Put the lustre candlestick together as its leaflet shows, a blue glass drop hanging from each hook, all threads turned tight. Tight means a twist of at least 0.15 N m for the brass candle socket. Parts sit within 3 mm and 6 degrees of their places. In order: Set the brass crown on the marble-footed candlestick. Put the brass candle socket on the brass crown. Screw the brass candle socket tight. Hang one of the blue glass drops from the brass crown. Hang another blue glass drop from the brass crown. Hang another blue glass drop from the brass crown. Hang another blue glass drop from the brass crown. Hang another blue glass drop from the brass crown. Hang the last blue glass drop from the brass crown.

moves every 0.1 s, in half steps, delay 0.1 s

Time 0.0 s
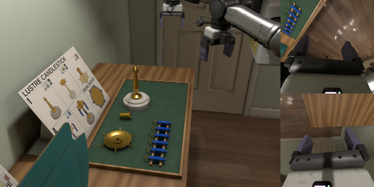C530 R536599589497600497400497505094e575572660 L566597483497600503593502537094e614572418

hold
B505500500
B518500500
B534500500
B545500500
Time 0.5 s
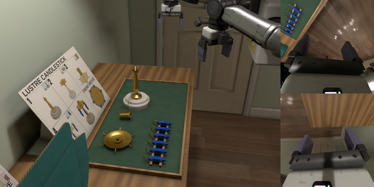C530 R532599589497600497400497505094e572572661 L562597484497600503593501537094e612572419

B545500501
B534500501
B517500500
hold
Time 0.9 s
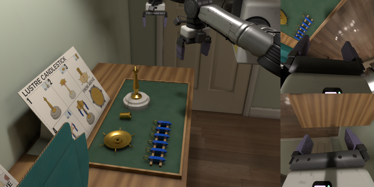C530 R515598593497600497400497505094e555572664 L545597487496600504593502537094e595572422

hold
hold
hold
hold
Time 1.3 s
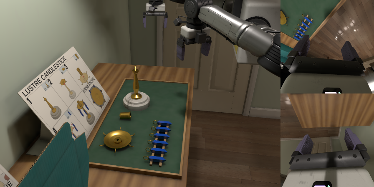C530 R515599593497600497400497505094e554572664 L545597487497600503593502537094e594572422

hold
L481502498502488501478
L460504497504476502500
L445508491507468503500
